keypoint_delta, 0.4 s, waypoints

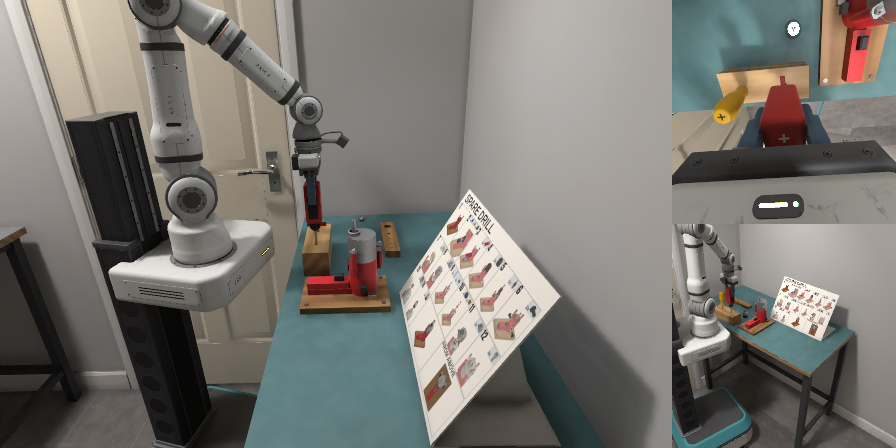R -80 355 1015, 0 100 0, -3 0 -100, 42. Camera 564, -2 39 92, 100 5 0

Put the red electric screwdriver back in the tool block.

R500509500499501486500501513
